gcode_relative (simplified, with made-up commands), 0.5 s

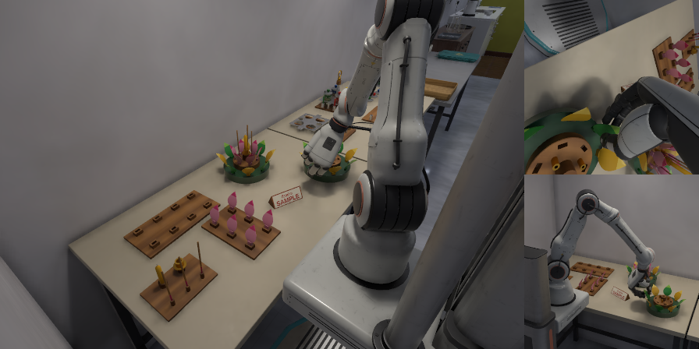R 415 -351 78, 51 -37 -78, -13 86 -49, 15, tips 21 48 176, 33 84 178, 9 84 178, -14 58 86, -31 57 78. Base. Camera -41 508 698, 53 -62 -57, -76 -65 -1

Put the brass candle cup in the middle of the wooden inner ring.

G91 G1 X-1.0 Y28.3 Z34.6 A0.0 B0.0 C0.0 S14.7
M100 (ring) 0.2 -2.2 6.6
M100 (little) 0.7 -1.5 6.3
